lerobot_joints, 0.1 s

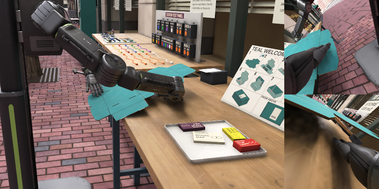R joints 46 35 -57 57 108 -51 -76, 586 -183 774, 9 20 -98, 37 90 22, 25, tips 47 87 62, 22 120 81, 3 129 86, -15 122 82, -33 101 74. L joints 25 74 -81 126 68 -22 -39, 251 172 761, 2 -9 -100, -17 98 -9, 25, tips 47 -87 63, 23 -120 81, 4 -129 86, -14 -123 80, -33 -104 71. Torso joints 731. Base. Camera 119 -1387 1236, 25 92 -29, 97 -26 1
{"right_j1.pos": 45.8, "right_j2.pos": 34.7, "right_j3.pos": -56.8, "right_j4.pos": 57.1, "right_j5.pos": 108.1, "right_j6.pos": -51.2, "right_j7.pos": -76.4, "right_grip.pos": 30, "right_thumb_x.pos": 46.9, "right_thumb_y.pos": 87.3, "right_thumb_z.pos": 62.5, "right_index_x.pos": 22.5, "right_index_y.pos": 120.0, "right_index_z.pos": 81.2, "right_middle_x.pos": 3.2, "right_middle_y.pos": 128.8, "right_middle_z.pos": 85.9, "right_ring_x.pos": -15.2, "right_ring_y.pos": 121.8, "right_ring_z.pos": 81.8, "right_little_x.pos": -33.0, "right_little_y.pos": 101.0, "right_little_z.pos": 74.5, "left_j1.pos": 25.0, "left_j2.pos": 73.9, "left_j3.pos": -80.7, "left_j4.pos": 126.3, "left_j5.pos": 68.1, "left_j6.pos": -21.9, "left_j7.pos": -38.5, "left_grip.pos": 31, "left_thumb_x.pos": 46.5, "left_thumb_y.pos": -87.2, "left_thumb_z.pos": 62.7, "left_index_x.pos": 22.7, "left_index_y.pos": -120.3, "left_index_z.pos": 81.5, "left_middle_x.pos": 4.0, "left_middle_y.pos": -128.6, "left_middle_z.pos": 85.8, "left_ring_x.pos": -14.5, "left_ring_y.pos": -123.5, "left_ring_z.pos": 80.0, "left_little_x.pos": -33.0, "left_little_y.pos": -103.7, "left_little_z.pos": 71.4, "t1.pos": 730.6, "forward.pos": 0.0, "left.pos": 0.0, "turn_left.pos": 0.0}

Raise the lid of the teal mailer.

{"right_j1.pos": 46.4, "right_j2.pos": 33.0, "right_j3.pos": -57.7, "right_j4.pos": 57.3, "right_j5.pos": 106.8, "right_j6.pos": -49.8, "right_j7.pos": -74.5, "right_grip.pos": 30, "right_thumb_x.pos": 46.9, "right_thumb_y.pos": 87.1, "right_thumb_z.pos": 63.1, "right_index_x.pos": 22.5, "right_index_y.pos": 120.0, "right_index_z.pos": 81.2, "right_middle_x.pos": 3.1, "right_middle_y.pos": 129.0, "right_middle_z.pos": 85.8, "right_ring_x.pos": -15.2, "right_ring_y.pos": 121.8, "right_ring_z.pos": 81.8, "right_little_x.pos": -33.0, "right_little_y.pos": 102.8, "right_little_z.pos": 71.7, "left_j1.pos": 25.3, "left_j2.pos": 74.3, "left_j3.pos": -80.2, "left_j4.pos": 127.4, "left_j5.pos": 67.4, "left_j6.pos": -22.9, "left_j7.pos": -37.1, "left_grip.pos": 31, "left_thumb_x.pos": 46.8, "left_thumb_y.pos": -87.6, "left_thumb_z.pos": 63.0, "left_index_x.pos": 22.8, "left_index_y.pos": -120.3, "left_index_z.pos": 81.5, "left_middle_x.pos": 3.2, "left_middle_y.pos": -128.2, "left_middle_z.pos": 86.3, "left_ring_x.pos": -15.5, "left_ring_y.pos": -121.5, "left_ring_z.pos": 83.0, "left_little_x.pos": -33.0, "left_little_y.pos": -102.8, "left_little_z.pos": 72.0, "t1.pos": 730.6, "forward.pos": 0.1, "left.pos": -0.2, "turn_left.pos": 0.0}
